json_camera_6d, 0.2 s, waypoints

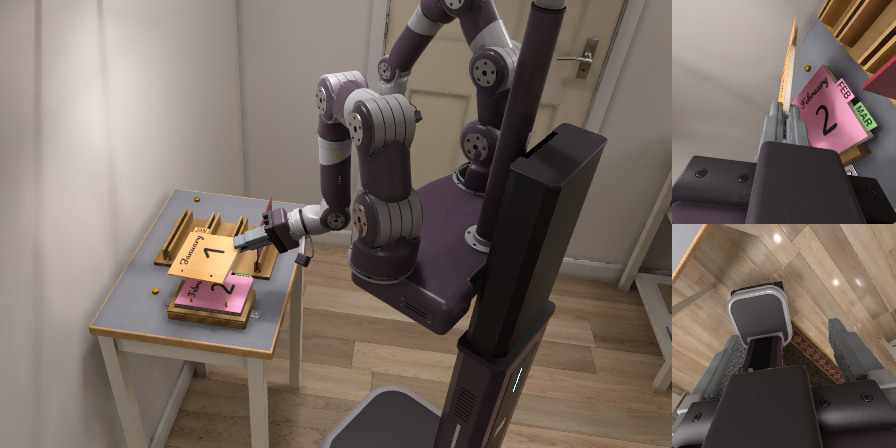R 127 -193 1577, -5 79 61, 64 -44 63, 94. L -212 44 1351, -94 31 12, 29 58 76, 6. Base. Camera 1018, 5 -79 -61
{"right": {"position": [0.127, -0.193, 1.577], "rotation": [-0.763, -0.426, 0.487, 0.645, -0.438, 0.626], "gripper": 0.094}, "left": {"position": [-0.212, 0.044, 1.351], "rotation": [-0.163, -0.750, 0.641, 0.290, 0.585, 0.758], "gripper": 0.006}, "base": [0.000, 0.000, 0.000]}

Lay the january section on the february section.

{"right": {"position": [0.127, -0.193, 1.577], "rotation": [-0.762, -0.426, 0.487, 0.645, -0.438, 0.627], "gripper": 0.094}, "left": {"position": [-0.205, 0.060, 1.363], "rotation": [-0.241, -0.704, 0.668, 0.166, 0.648, 0.743], "gripper": 0.000}, "base": [0.000, 0.000, 0.000]}
